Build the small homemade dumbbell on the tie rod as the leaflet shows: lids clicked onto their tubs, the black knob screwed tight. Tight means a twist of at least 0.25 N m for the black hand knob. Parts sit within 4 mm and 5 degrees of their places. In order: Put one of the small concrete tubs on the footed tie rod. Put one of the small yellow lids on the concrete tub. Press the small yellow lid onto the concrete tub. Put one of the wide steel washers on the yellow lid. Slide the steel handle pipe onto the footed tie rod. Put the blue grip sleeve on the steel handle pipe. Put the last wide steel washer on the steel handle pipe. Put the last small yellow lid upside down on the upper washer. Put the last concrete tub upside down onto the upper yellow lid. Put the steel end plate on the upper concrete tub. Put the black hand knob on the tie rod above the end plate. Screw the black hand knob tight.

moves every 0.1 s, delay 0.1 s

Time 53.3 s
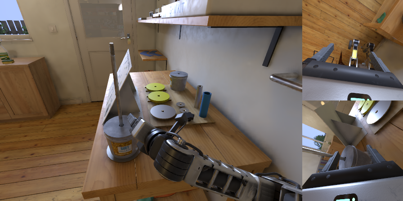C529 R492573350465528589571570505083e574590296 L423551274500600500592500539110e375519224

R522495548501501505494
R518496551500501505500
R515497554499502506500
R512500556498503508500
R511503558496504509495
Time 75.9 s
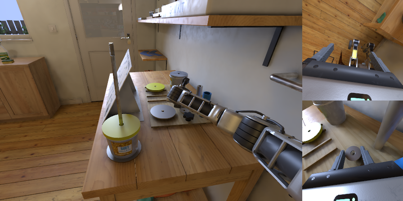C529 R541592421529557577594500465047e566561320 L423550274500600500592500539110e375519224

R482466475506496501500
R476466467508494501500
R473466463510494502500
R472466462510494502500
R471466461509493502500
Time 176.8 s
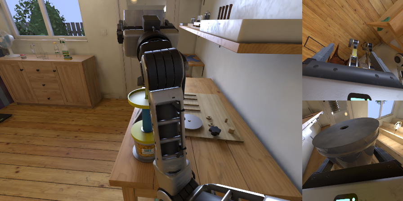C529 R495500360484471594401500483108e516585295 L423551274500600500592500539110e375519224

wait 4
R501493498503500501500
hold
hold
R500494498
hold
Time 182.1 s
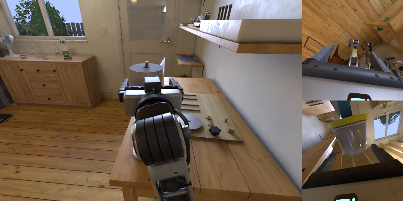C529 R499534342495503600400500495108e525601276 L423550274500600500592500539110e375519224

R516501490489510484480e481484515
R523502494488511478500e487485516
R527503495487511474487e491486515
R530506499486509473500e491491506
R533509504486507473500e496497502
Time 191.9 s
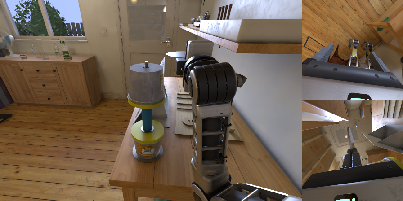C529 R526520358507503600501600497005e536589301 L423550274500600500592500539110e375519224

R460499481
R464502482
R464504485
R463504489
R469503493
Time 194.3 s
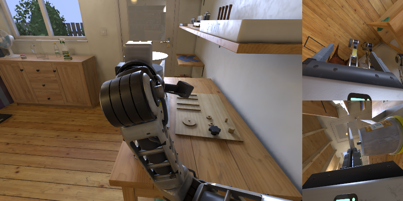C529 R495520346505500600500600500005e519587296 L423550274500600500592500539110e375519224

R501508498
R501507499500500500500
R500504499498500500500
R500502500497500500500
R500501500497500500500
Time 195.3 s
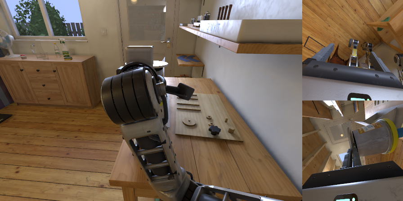C529 R496525346505511599499599489005e517587294 L423550274500600500592500539110e375519224

R500497499
R500498497
R500498494
R500501493
R500504495
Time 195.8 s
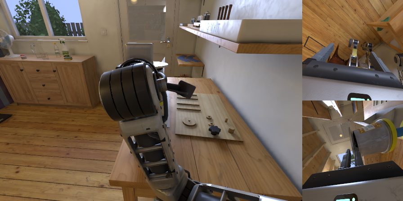C529 R496524344505512599499599488012e515586295 L423551274500600500592500539110e375519224

R500506497
R500507499
R500506499
R500505499
hold
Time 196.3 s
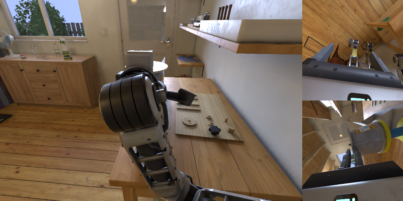C529 R496527343505512599499599488012e517588293 L423550274500600500592500539110e375519224

hold
R500501500
hold
R500500498
R500500490
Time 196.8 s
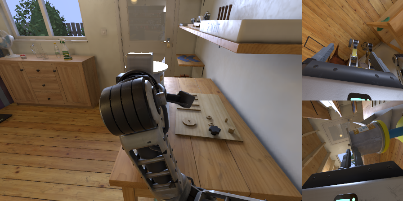C529 R496528343505512599499599488012e518589292 L423550274500600500592500539110e375519224

R500501482
R505504483501502499500e496506489
R512506488502505498500e500511485
R522510493503510496500e508514484
R530514497503514495500e516518481
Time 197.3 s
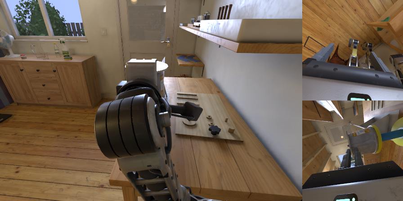C529 R499529336510510599501600490012e517591288 L423550274500600500592500540110e375519224

R535518504502514493500e524518485
R538521511499512492510e526517488
R541523520495509492500e528514492
R543524527492506491509
R545525528490504491500
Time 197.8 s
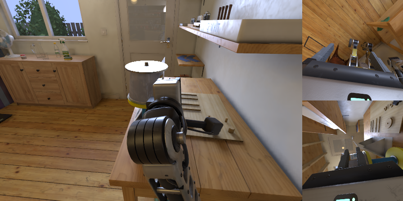C529 R519540342532509594512598487029e529601281 L423550274500600501592500539110e375519224

R546527527488503491507
R544528527486500491500
R541530526484498492509
R537531524483495492500
R533532522482493491508
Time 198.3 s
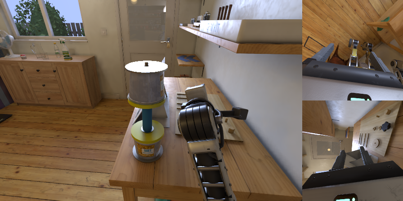C529 R543555356536526590528589463045e546604281 L423550274500600501592500539110e375519224

R531532521482492492500
R530533520482491492508
R529532521482490492500
R527532522482490492507
R524532521481489493500
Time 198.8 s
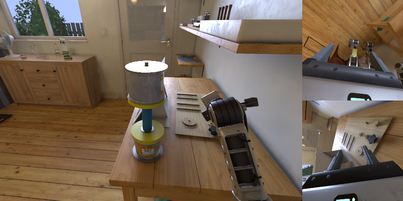C529 R560573368527550582548567443068e562602281 L423550274500600501592500539110e375519224

R522531520480489495500
R518529517479489496500
R514529513478488497500
R511528510477488499500e508484521
R509526508477488500500e505483522
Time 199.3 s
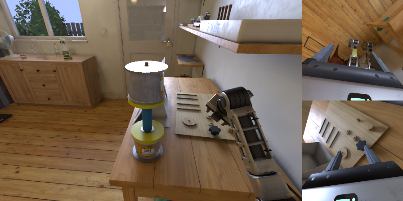C529 R570589377516577561566537435068e573595289 L423550274500600501592500539110e375519224

R507523506478489500500e504482521
R507520504481490500500e504483519
R505515503486493501500
R503510502491495501500
hold
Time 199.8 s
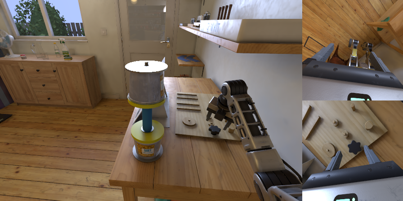C529 R573600380507594534577516439068e575586299 L423550274500600501592500539110e375519224

hold
R500500500
hold
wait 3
R500504501496500500500
R500509501492500501500
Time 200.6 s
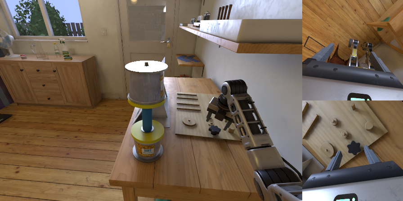C529 R574601380506594532578515439068e575585300 L423550274500600501592500539110e375519224

R501511502489501502500
R501512501488501503500
R501511501489501503500
R501510501490500502500
R500509500492500501500
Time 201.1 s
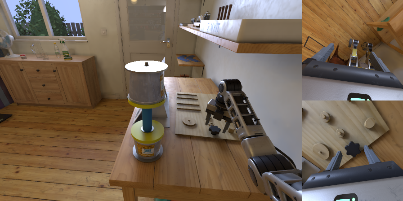C529 R574607381503599514577507436068e573580306 L423550274500600501592500539110e375519224

R500507500493500501500
R500506500494500501500
R500505500495500501500
hold
hold
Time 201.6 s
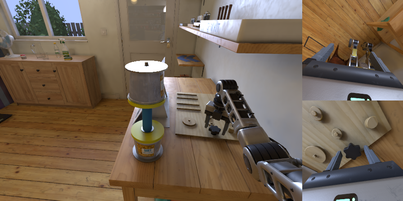C529 R574610381501600500577500436068e571575311 L423550274500600501592500539110e375519224

hold
R500500499500500500460
R500500500500500500460
R500500500500500500460
R500500500500500500490
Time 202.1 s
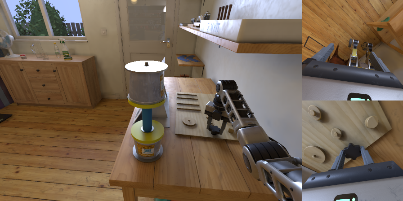C529 R574611381500600500577500436047e571575311 L423550274500600500592500539110e375519224

R500500500500500500490
R500500500500500500490
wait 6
R500501501
hold
hold
hold
R500493501503500500500
R500485502506500499500
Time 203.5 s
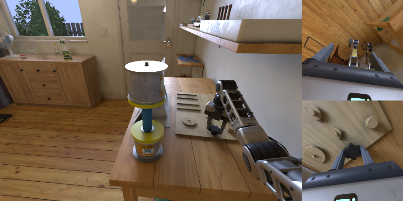C529 R574610381500600500577500436047e571574311 L423550274500600501592500539110e375519224

R497482502509500498500
R494485500512499497500
R488487498518498496500
R484487497522497495500e502529473
R482486496524497494500e501528471
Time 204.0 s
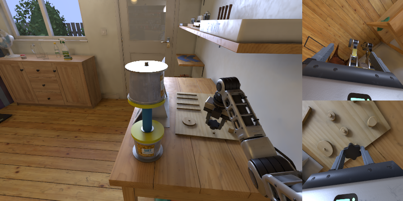C529 R570602381506597525579511439047e573581305 L423550274500600500592500539110e375519224

R482484495525497494500e502525470
R481480494524497493500
R479475492523496493500
R477470489521496493500
R476467487520497493500
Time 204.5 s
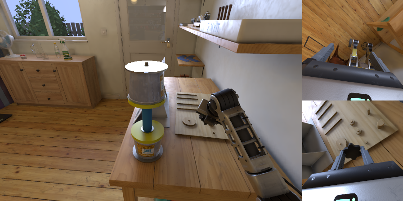C529 R560591377514575565585525453047e574593290 L423550274500600500592500539110e375519224

R477465487520498493500e498507490
R477464487519498492500e497506493
R477463487519498492500e498503496
R477463487519498492500e499501498
R477462487519498491500e498500502
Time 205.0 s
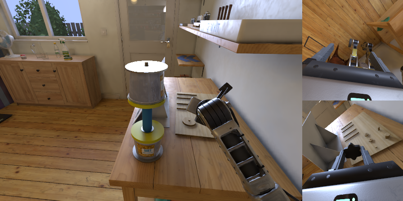C529 R547572370520544587590527466047e574597285 L423550274500600500592500539110e375519224

R478458487518498491500e496498508
R480452488516497492500e493493517
R483446490513497493500e490488525
R486442492510496494500e486482532
R489439494508496494500e484476537
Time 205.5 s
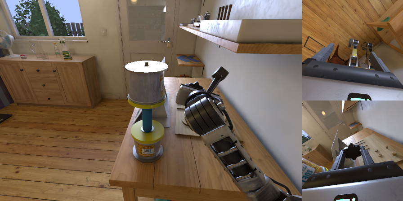C529 R536546363520514597595521478047e571594292 L423550274500600500592500539110e375519224

R490438495507496495500e482472539
R489439496507496495500e480467537
R484446500504496495500e476465534
R478456505501496496500
R467470513496496497500
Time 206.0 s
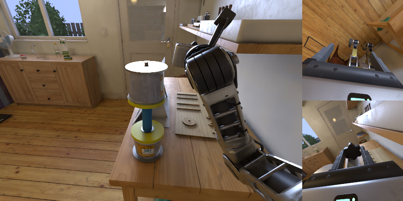C529 R529515362513502599598514486047e560577312 L423550274500600501592500539110e375519224

R457483521491497497500
R453493525488498497500
R454498526486499498500
R458502527484502499500
R461504527482505499500
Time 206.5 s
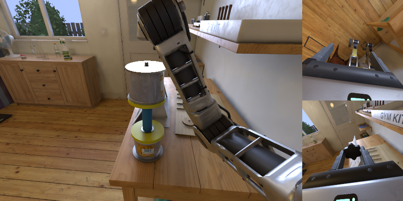C529 R507508374511522597599507487047e540560322 L423550274500600500592500539110e375519224

R464507526481506500500
R467507525482506501500
R470507524483506502500
R473507521485506502500
R480506515489504502500
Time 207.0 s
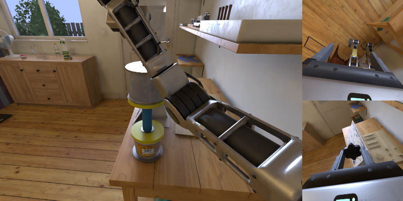C529 R489511388521553582597501474047e520539320 L423551274500600500592500539110e375519224

R487504510493502501500
R494503505497501501500
hold
hold
hold
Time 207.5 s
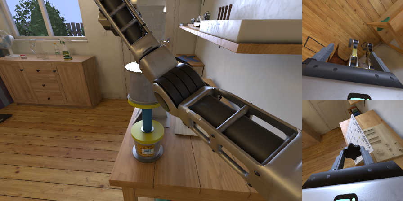C529 R484512391523560577596500471047e513529317 L423550274500600500592500539110e375519224

hold
Re505496503
Re512492506
Re516489507
Re515488506
Re514486505
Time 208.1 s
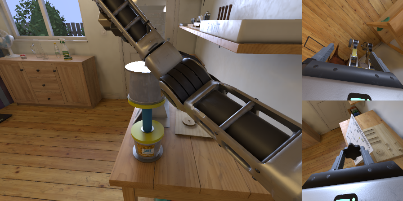C529 R484512391524560577596499471047e517526319 L423550274500600501592500539110e375519224

Re514485504
Re514483503
R500499500e513483501
Re511483500
Re510483499
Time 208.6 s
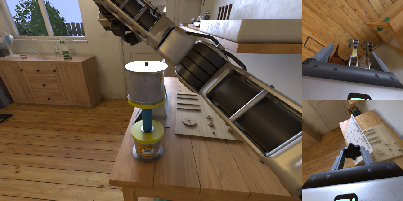C529 R484512391524560577596499471047e525518321 L423550274500600500592500539110e375519224

Re510482498
Re510480496
Re507481495
Re506482494
Re505481493
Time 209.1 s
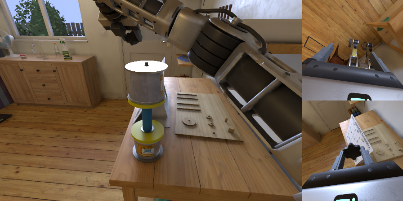C529 R484512391524560577596499471047e530508319 L423550274500600500592500540110e375519224

Re504481492
Re502481491
Re501481490
Re499482489
Re498483488
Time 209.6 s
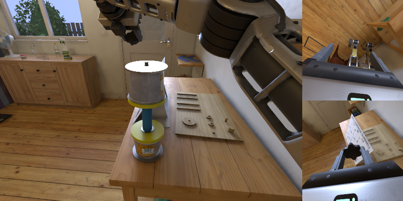C529 R484512391523560577596499471047e531498314 L423550274500600500592500539110e375519224

Re496483487
Re495483487
Re494485486
Re493487487
hold
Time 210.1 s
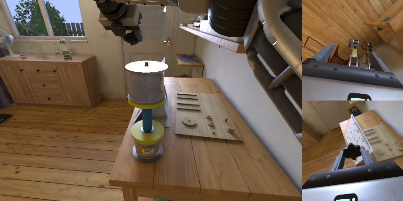C529 R484512391523560577596499471047e529489308 L423550274500600500592500539110e375519224

hold
R500500500
hold
hold
R503501495495498499500
R506501488489496498500
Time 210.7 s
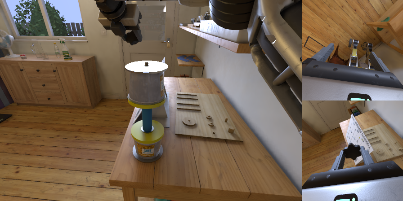C529 R484512391523560577596499471047e528487306 L423550274500600500592500539110e375519224

R509501480483493498500
R511502475479491497500
R513503471476489497500
R513503470475487498500
R513502469475486499500
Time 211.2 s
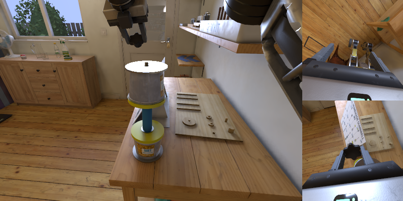C529 R489513380517581557598488487047e535486307 L423550274500600500592500539110e375519224

R513502469476486500500
R510503472477486500500
R508505476479486501500
R506507479481487502500e504505505
R505507482483488503500e503505504
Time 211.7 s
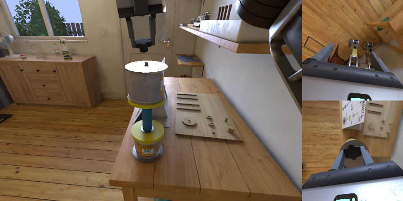C529 R494515365506598521598490519047e542488309 L423550274500600501592500540110e375519224

R503505486487490502500e502505504
R502503490491493502500
R501501495495497501500
hold
hold
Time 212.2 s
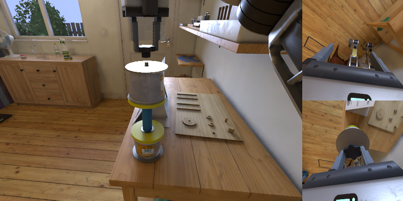C529 R496517358501600500594499535047e543490311 L423550274500600501592500539110e375519224

hold
hold
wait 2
R501505499
R501509499
R501509499
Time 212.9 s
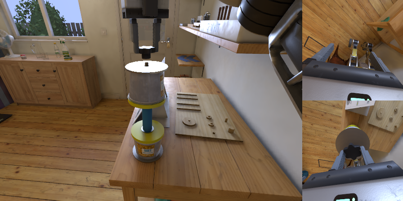C529 R496518358501600500594499535047e544490311 L423550274500600501592500539110e375519224

R500507500
R500505500
R500504500
hold
R500502501
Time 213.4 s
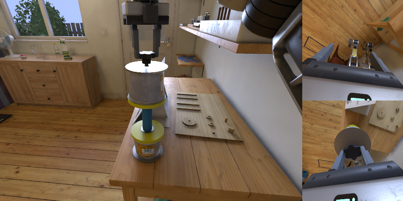C529 R496521358501600500594499535047e546491312 L423550274500600501592500539110e375519224

hold
hold
R500502501500524500500
R499502501500548500500e498496496
R499502501500558500500
R499502501500559500500e497495496
